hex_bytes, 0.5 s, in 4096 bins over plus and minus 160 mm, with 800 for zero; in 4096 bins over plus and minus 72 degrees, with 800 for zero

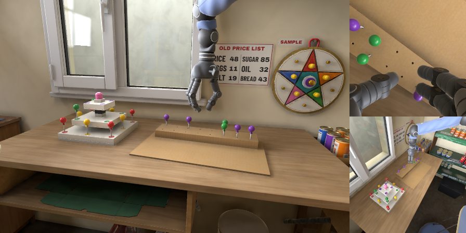R 119 194 877, -2 100 1, -96 -2 -29, 28, tips 0 -26 177, 15 24 178, -15 25 178. Base. Camera 1196, 1 26 96, 100 -2 0

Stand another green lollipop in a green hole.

A7448B9447FF8197F6D0E800800800800800800800800800800800800
